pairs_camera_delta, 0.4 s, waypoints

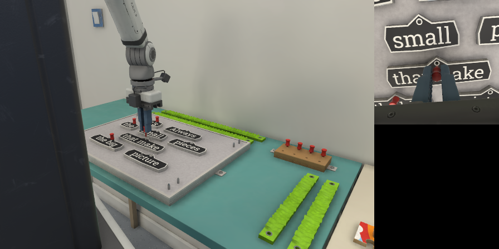R -130 9 847, 1 93 36, 77 23 -60, 12. Base. Camera 1183, 0 -93 -36

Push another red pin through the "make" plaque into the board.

position x=+1 y=+3 z=+2 rotation rx=+0.1 ry=+0.0 rz=+0.0 grip=-12 | base forward=+0 left=+0 turn_left=+0.0
